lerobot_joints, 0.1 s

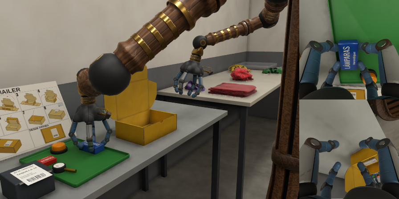R joints 77 80 -116 122 69 -57 -41, 542 -302 944, 17 26 -95, -5 97 26, 84, tips 0 -52 179, 52 0 179, 0 52 179, -52 0 179. L joints 57 53 -96 90 52 -85 -8, 657 300 815, 0 0 -100, -71 70 0, 72, tips 0 46 178, 46 -6 177, 4 -46 177, -43 5 177. Torso joints 458. Base. Camera -190 1010 1255, 58 -78 -23, -80 -60 -2
{"right_j1.pos": 76.8, "right_j2.pos": 79.8, "right_j3.pos": -115.7, "right_j4.pos": 122.4, "right_j5.pos": 69.0, "right_j6.pos": -56.6, "right_j7.pos": -41.2, "right_grip.pos": 43, "right_thumb_x.pos": 0.0, "right_thumb_y.pos": -51.7, "right_thumb_z.pos": 179.3, "right_index_x.pos": 51.6, "right_index_y.pos": 0.0, "right_index_z.pos": 178.8, "right_middle_x.pos": 0.1, "right_middle_y.pos": 51.5, "right_middle_z.pos": 178.9, "right_ring_x.pos": -51.6, "right_ring_y.pos": 0.0, "right_ring_z.pos": 178.9, "left_j1.pos": 57.2, "left_j2.pos": 52.8, "left_j3.pos": -96.4, "left_j4.pos": 89.7, "left_j5.pos": 52.5, "left_j6.pos": -84.7, "left_j7.pos": -8.1, "left_grip.pos": 37, "left_thumb_x.pos": 0.0, "left_thumb_y.pos": 45.8, "left_thumb_z.pos": 178.1, "left_index_x.pos": 45.8, "left_index_y.pos": -5.7, "left_index_z.pos": 177.2, "left_middle_x.pos": 4.0, "left_middle_y.pos": -46.1, "left_middle_z.pos": 177.2, "left_ring_x.pos": -43.4, "left_ring_y.pos": 4.7, "left_ring_z.pos": 176.5, "t1.pos": 457.9, "forward.pos": 0.0, "left.pos": 0.0, "turn_left.pos": 0.0}

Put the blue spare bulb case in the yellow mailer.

{"right_j1.pos": 76.9, "right_j2.pos": 79.8, "right_j3.pos": -115.7, "right_j4.pos": 122.5, "right_j5.pos": 69.0, "right_j6.pos": -56.6, "right_j7.pos": -41.2, "right_grip.pos": 43, "right_thumb_x.pos": 0.0, "right_thumb_y.pos": -51.7, "right_thumb_z.pos": 179.4, "right_index_x.pos": 52.2, "right_index_y.pos": 0.1, "right_index_z.pos": 179.2, "right_middle_x.pos": 0.1, "right_middle_y.pos": 51.4, "right_middle_z.pos": 179.2, "right_ring_x.pos": -52.1, "right_ring_y.pos": 0.1, "right_ring_z.pos": 179.2, "left_j1.pos": 58.1, "left_j2.pos": 54.3, "left_j3.pos": -94.7, "left_j4.pos": 94.2, "left_j5.pos": 53.9, "left_j6.pos": -88.5, "left_j7.pos": -6.4, "left_grip.pos": 29, "left_thumb_x.pos": 0.0, "left_thumb_y.pos": 32.6, "left_thumb_z.pos": 173.4, "left_index_x.pos": 28.8, "left_index_y.pos": 9.3, "left_index_z.pos": 171.1, "left_middle_x.pos": -5.0, "left_middle_y.pos": -29.1, "left_middle_z.pos": 171.2, "left_ring_x.pos": -30.4, "left_ring_y.pos": -7.3, "left_ring_z.pos": 172.5, "t1.pos": 458.0, "forward.pos": -0.1, "left.pos": -0.1, "turn_left.pos": 0.0}
